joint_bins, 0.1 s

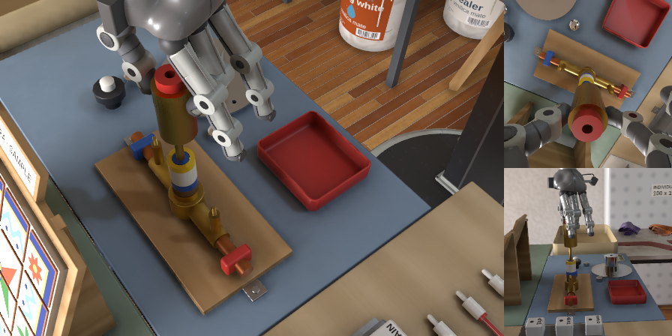R joints 17 37 14 71 -34 87 -140, 701 -93 1077, 0 0 -100, -37 93 0, 36, tips 0 -31 175, 30 94 176, 0 29 177, -30 95 176. Torso joints 757. Camera 890 298 1515, -36 -47 -80, -80 60 0

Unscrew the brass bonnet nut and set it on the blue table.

124 122 125 138 133 121 154 36 128 128 128 128 128 128 128 128 128 128 128 128 128
